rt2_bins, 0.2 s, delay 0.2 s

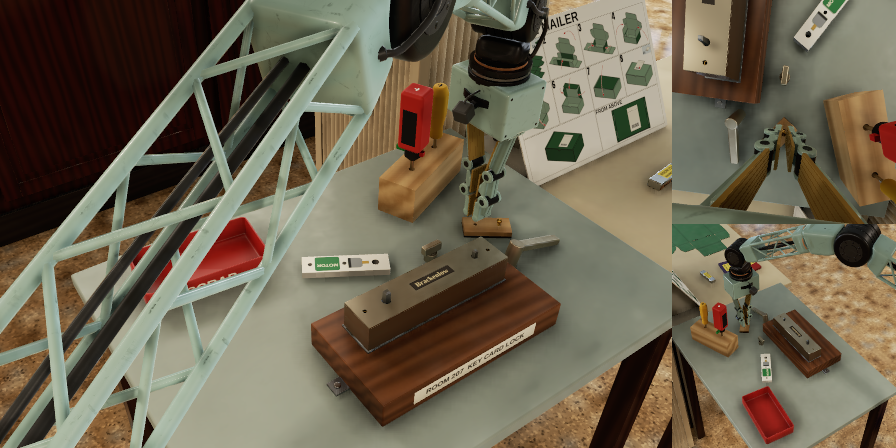R 946 508 57, -1 0 -100, -3 100 0, 7. Base. Camera 241 -161 778, 42 66 -63, 84 -54 0

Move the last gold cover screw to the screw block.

0 128 128 128 128 128 128 255 128 128 128
